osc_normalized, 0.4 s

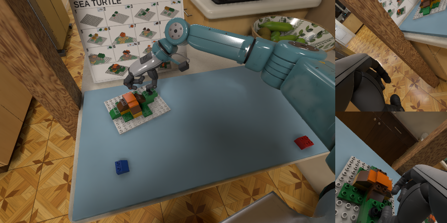R 607 -112 74, 3 13 -99, 21 97 14, 16, tips 17 25 106, 17 68 108, 6 43 74. L 429 381 135, 0 0 -100, -90 43 0, 16, tips 17 -25 107, 17 -69 108, 7 -43 74. Base. Head -24 52. Camera 199 -31 470, 56 -25 -79, -41 -91 0

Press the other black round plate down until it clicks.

[-0.007, -0.003, -0.058, 0.008, 0.012, 0.001, 0.66, 0.000, 0.000, 0.000, 0.000, 0.000, 0.000, 0.000, 0.000, 0.000, 0.000, 0.000, 0.000, 0.000, 0.000, 0.000, 0.68, 0.000, 0.000, 0.000, 0.000, 0.000, 0.000, 0.000, 0.000, 0.000, 0.000, 0.000, 0.000, 0.000, 0.000]
